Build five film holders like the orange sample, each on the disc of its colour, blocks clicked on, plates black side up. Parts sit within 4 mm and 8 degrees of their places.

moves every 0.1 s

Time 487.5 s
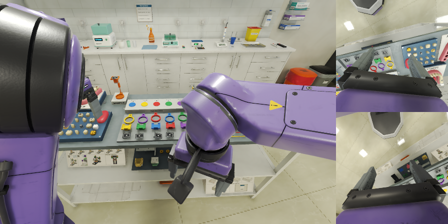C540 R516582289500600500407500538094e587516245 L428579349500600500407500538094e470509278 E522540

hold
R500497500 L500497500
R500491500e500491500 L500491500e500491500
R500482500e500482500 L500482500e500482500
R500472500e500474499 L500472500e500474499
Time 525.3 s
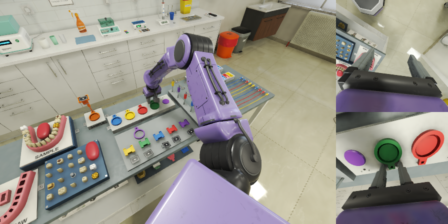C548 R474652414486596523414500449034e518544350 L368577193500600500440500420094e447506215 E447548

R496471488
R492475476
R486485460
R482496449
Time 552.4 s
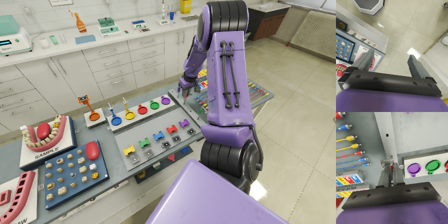C548 R526637408493599512414500450012e530524339 L368577193500600500440500420094e447506215 E447548

R495456496
R480459491499500500500
R463468488
R446481488498500499500
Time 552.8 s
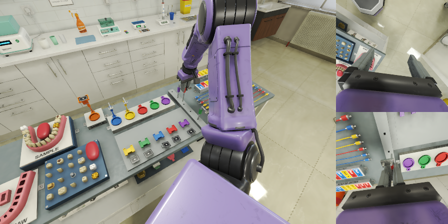C548 R523624406493599512414500450012e527517333 L367577193500600500440500420094e447506215 E447548

R436490491
R431496495498499499500
R430499498
R431499499
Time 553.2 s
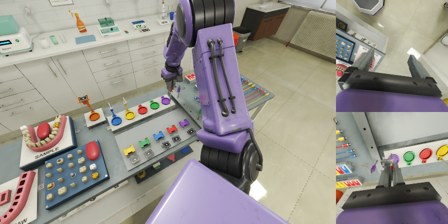C548 R504620404495599510414501450012e516518330 L368577193500600500440500420094e447506215 E447548

R431499499499500500500
R431499499
R431499499499500500500e463520499
R431500500499500500500
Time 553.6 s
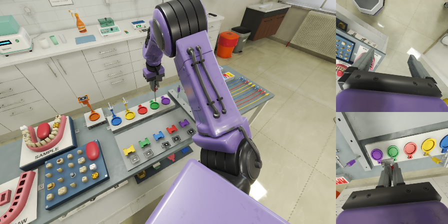C548 R479620403495599509414500450012e504523330 L368577193500600500440500420094e447506215 E447548

R433499500
R443500500499500500500
R457500499
R474500499
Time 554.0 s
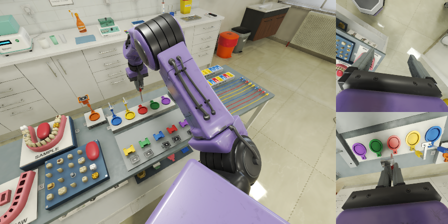C548 R460620403496600508414500449012e495530330 L368577193500600500440500420094e447506215 E447548

hold
R496499500
hold
hold
hold
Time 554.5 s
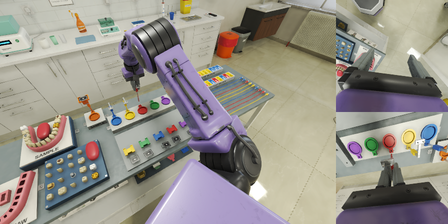C548 R457620403495600508414500450012e494531330 L368577193500600500440500420094e447506215 E447548

R500512500
R500524500
R500533500
R500534501
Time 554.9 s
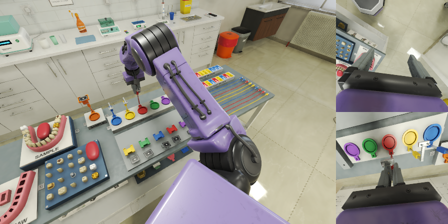C548 R457627403495600508414500449012e493534332 L368577193500600500440500420094e447506215 E447548

R500533501
R501530500
R500523499
R500516499500500500524
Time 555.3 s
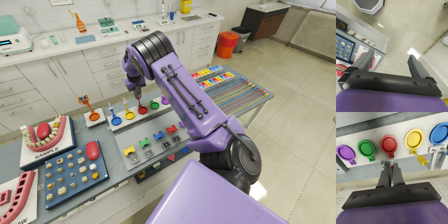C548 R457636403495600508414500450012e492539334 L368577193500600500440500420094e447506215 E447548

hold
hold
R500501500
hold
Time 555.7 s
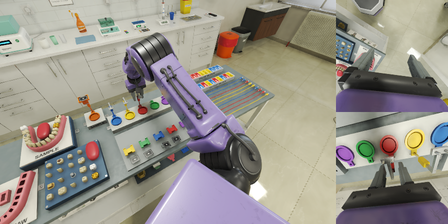C548 R457637403496600508414500449036e491540334 L368577193500600500440500420094e447506215 E447548

hold
R500487500
R500474500
R501456500
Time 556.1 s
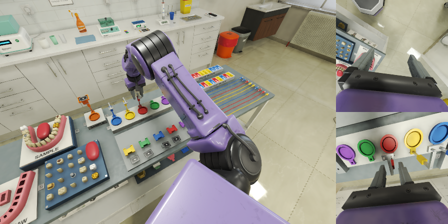C548 R457633403495600508414500449036e492538333 L368577193500600500440500420094e447506215 E447548

R505448498501500500500
R520452493
R538463488501500501500e520460480
R556479483
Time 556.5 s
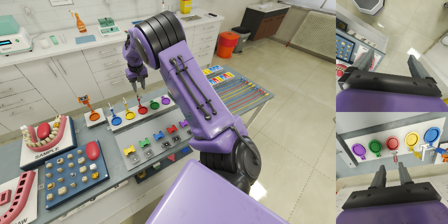C548 R463619401495599509414500449036e496528329 L368577193500600500440500420094e447506215 E447548

R566490480
R571497478500500500500
R572500478501500500500
R572501477
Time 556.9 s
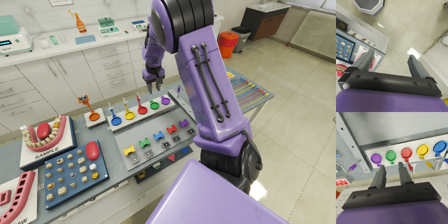C548 R485618395494599510414500449036e506517323 L368577193500600500440500420094e447506215 E447548

R572501477
R572501477
R572501477500500500500
R572501478e537485486
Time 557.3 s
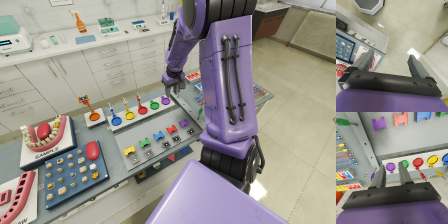C548 R508618388493599511414500449036e519509319 L368577193500600500440500420094e447506215 E447548

R572501478501500500500e529488485
R572501477e518491485
R571502477e510493488
R567508479e505498496
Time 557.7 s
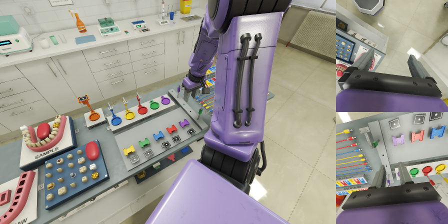C548 R527618382493599512414500449036e527506315 L367577193500600500440500420094e447506215 E447548

R560516482500500500500e503503506
R543525488e499508516
R525529493e497511521
R510523498e495509517
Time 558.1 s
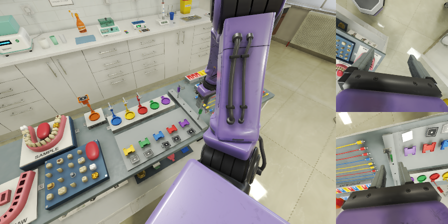C548 R543624377492599512414499449036e528507318 L367577193500600500440500420094e447506215 E447548

R503513499e496505510
hold
hold
hold
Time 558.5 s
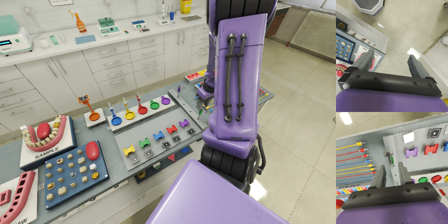C548 R544627377493599512414500449036e528509321 L368577193500600500440500420094e447506215 E447548

hold
R500511501
R499521502
R499529502
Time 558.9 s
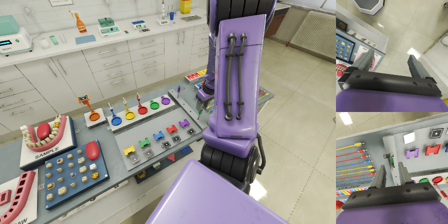C548 R544631377493599511414500449036e528510322 L368577193500600500440500420094e447506215 E447548

R499530502501500500500
R500522501
hold
hold
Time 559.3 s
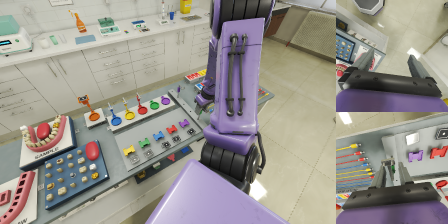C548 R543638377493599512414500449036e531513327 L367577193500600500440500420094e447506215 E447548

R499500500500500500464
hold
R500500500
hold
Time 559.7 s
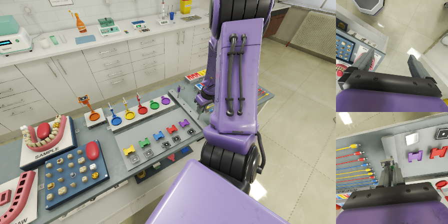C548 R543638378493599512414500449012e531513328 L368577193500600500440500420094e447506215 E447548

hold
hold
R500489500
R500477499
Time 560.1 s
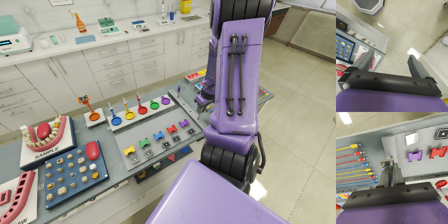C548 R543637377493599512414500449012e531513327 L368577193500600500440500420094e447506215 E447548

R498462498
R491453497
R472458498499500499500e466486467
R452469501e458494474
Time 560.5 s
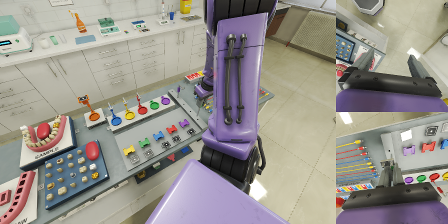C548 R539623377493599512414500449012e525507318 L367577193500600500440500420094e447506215 E447548

R437484511498500499500e455504488
R431493524e459511500
R432498534498500500500e463518510
R433499540e466522516
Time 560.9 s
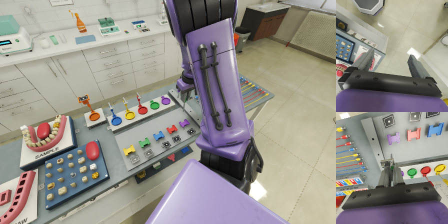C548 R519620384495599510414501449012e512510316 L368577193500600500440500420094e447506215 E447548

R435500542e469525519
R435499543
R434499544500500500500
R434499544
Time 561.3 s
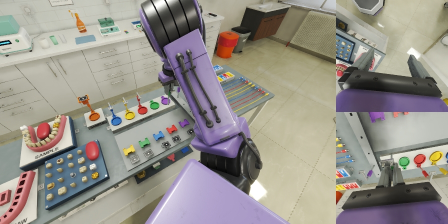C548 R498620397495599509414500449012e502518321 L368577193500600500440500420094e447506215 E447548

R435499544499500500500
R438499543
R446499537e484537524
R458499530500500500500
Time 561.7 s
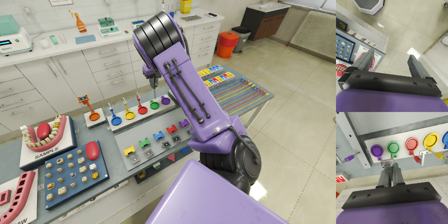C548 R479620410496600508414500449012e496529329 L368577193500600500440500420094e447506215 E447548

R474500519
R487499510
hold
hold
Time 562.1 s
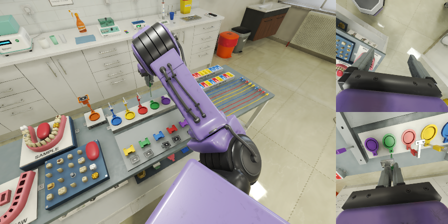C548 R474620413496600508414500449012e494535332 L368577193500600500440500420094e447506215 E447548

hold
hold
R500513501
R501525500501500501500
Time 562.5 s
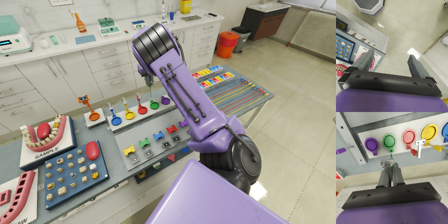C548 R474621413496600508414500449012e494535333 L368577193500600500440500420094e447506215 E447548

R501534500
R501534500
R500532500
R500530500
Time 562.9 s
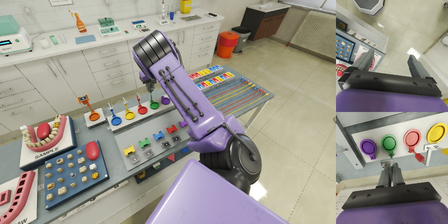C548 R474632413495599509414500449012e493539335 L368577193500600500440500420094e447506215 E447548

R500524500
R500516500500500500524
R500508500
hold
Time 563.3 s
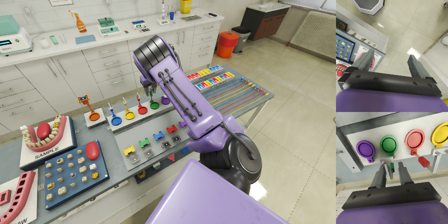C548 R474637413495599509414500449036e492542336 L368577193500600500440500420094e447506215 E447548

hold
hold
hold
R500487500
R500474500
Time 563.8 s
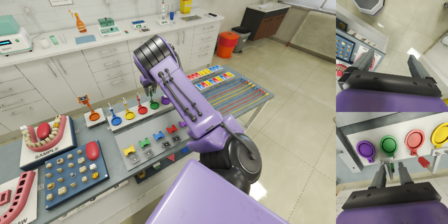C548 R474636413495599509414500449036e492542336 L368577193500600500440500420094e447506215 E447548

R501456500
R504448500501500500500e505475487
R520451503e511474490
R539463507501500501500e518477496
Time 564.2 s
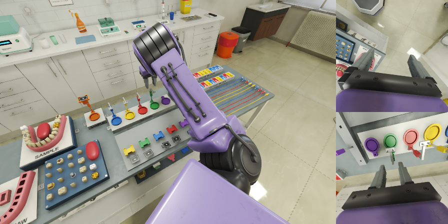C548 R477621414495599510414500449036e494535333 L368577193500600500440500420094e447506215 E447548

R557479512501500501500
R568491515
R572498516501500501500
R573502515
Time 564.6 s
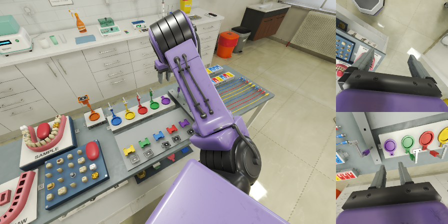C548 R494617418493599510414500449036e503529335 L367577193500600500440500420094e447506215 E447548

R569508513502500500500
R562516511
R544525508
R525529505
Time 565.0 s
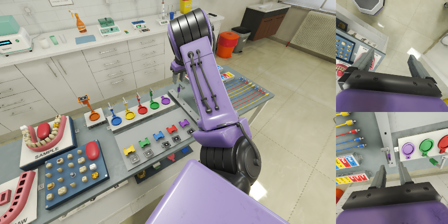C548 R516623422493599512414500449036e513530340 L367577193500600500440500420094e447506215 E447548

R509524502
R502514501
hold
hold
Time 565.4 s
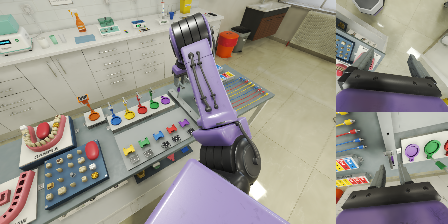C548 R517627422493599512414500449036e514532342 L368577193500600500440500420094e447506215 E447548

hold
hold
R499510500e497506503
R499520501e496511506
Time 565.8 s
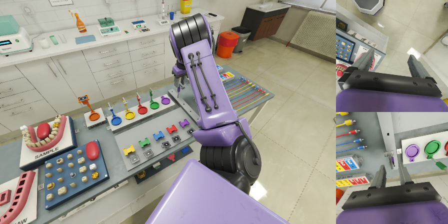C548 R517628422493599512414500449036e514532343 L367577193500600500440500420094e447506215 E447548

R498528501500500501500e497515509
R499529501
R499521501
R500512500
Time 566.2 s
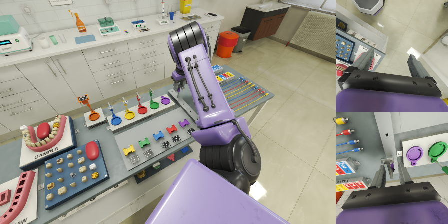C548 R517637423493599512414500449036e513537345 L368577193500600500440500420094e447506215 E447548

hold
R500500499500500500464
hold
hold
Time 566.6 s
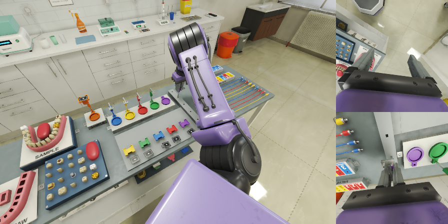C548 R517637423493599512414500449012e513538346 L368577193500600500440500420094e447506215 E447548

hold
hold
R500500500
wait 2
R500489500
R500478499
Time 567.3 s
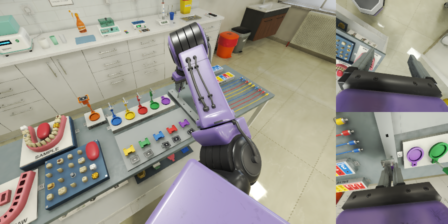C548 R517636423493599512414500449012e513538345 L368577193500600500440500420094e447506215 E447548

R499464498
R494457497499500499500
R479459498
R461467501497500498500
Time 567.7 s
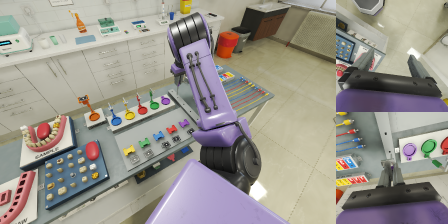C548 R513624422493599511414500449012e513532342 L367577193500600500440500420094e447506215 E447548

R446480503
R440489504497500498500
R446496503
R458498502e481515500
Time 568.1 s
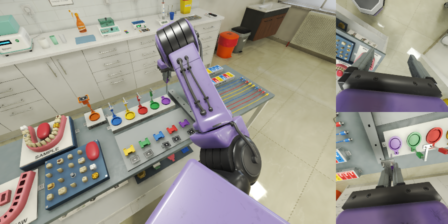C548 R496620423496600508414500449012e506534340 L368577193500600500440500420094e447506215 E447548

R475499501499500500500
R487499500
hold
hold
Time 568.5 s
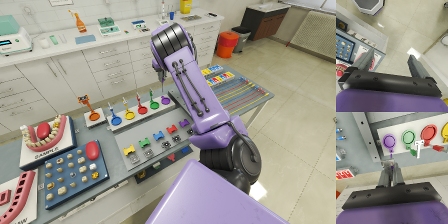C548 R491620423495600508414500449012e503537340 L367576193500600500440500420094e447506215 E447548

hold
hold
R501512500
R501524500501500501500
R501533500
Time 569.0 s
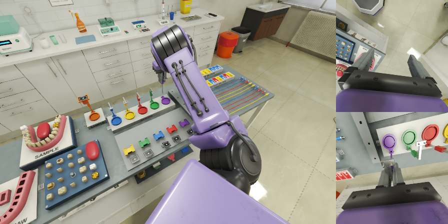C548 R491622424495600508414500449012e503538341 L368577193500600500440500420094e447506215 E447548

R500534500
R500532500
R500530500
R500523500
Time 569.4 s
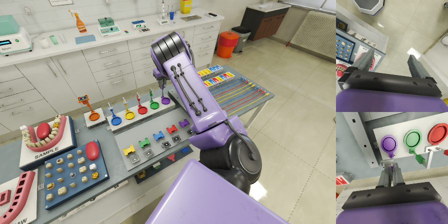C548 R491633423495600508414499449012e502543343 L368576193500600500440500420094e447506215 E447548

R500516500500500500524
hold
hold
hold
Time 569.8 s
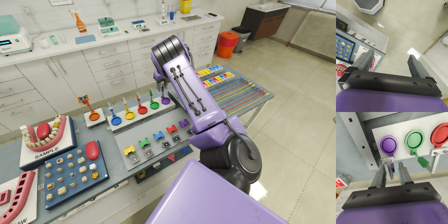C548 R491637423495600508414499449036e502545344 L368576193500600500440500420094e447506215 E447548

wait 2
R500488500
R500474500
R500458499
R501450495499500499528
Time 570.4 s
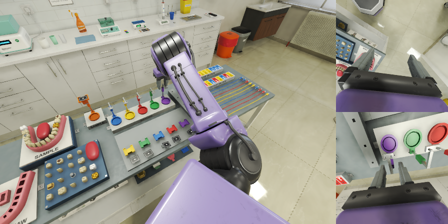C548 R491631423494600508414499449036e503542343 L368576193500600500440500420094e447506215 E447548

R504455480e497466478
R507466462498500498500
R509482445
R510494435498500499500
